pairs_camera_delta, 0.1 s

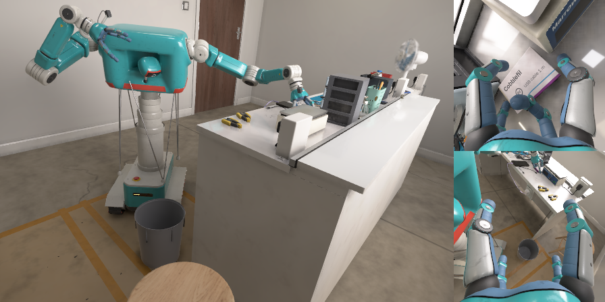R -448 -436 1163, 81 52 28, -23 72 -65, 126, tips 0 -73 123, 72 0 123, 0 72 123, -72 0 123. L 369 -172 1315, 27 96 -4, -79 20 -58, 110, tips 0 63 125, 50 0 123, 0 -61 124, 17 0 79. Camera 1144, 10 -90 -43

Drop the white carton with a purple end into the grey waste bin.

R: position x=+0 y=+0 z=+0 | L: position x=+0 y=+0 z=+0 grip=-17 thumb thumb_x=+0 thumb_y=-10 thumb_z=+1 index index_x=+1 index_y=+0 index_z=+0 middle middle_x=+0 middle_y=+9 middle_z=+1 ring ring_x=+0 ring_y=+0 ring_z=+0
